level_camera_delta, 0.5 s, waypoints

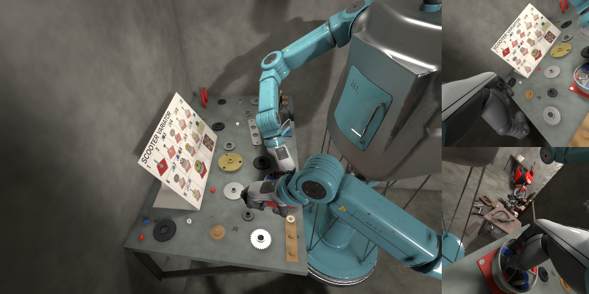R 160 674 519, 9 100 0, 23 -2 -97, 10, tips 15 29 125, 15 65 126, 6 43 71. L 49 534 313, 0 100 0, 91 0 -42, 26, tips 16 -18 107, 16 -75 107, 6 -44 74. Base. Camera 757, -8 69 72, 99 12 0

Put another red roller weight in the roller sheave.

R500388500500500500501t500501500i500499500m500500503 Lt500501500i500500500m500500500 B500500500
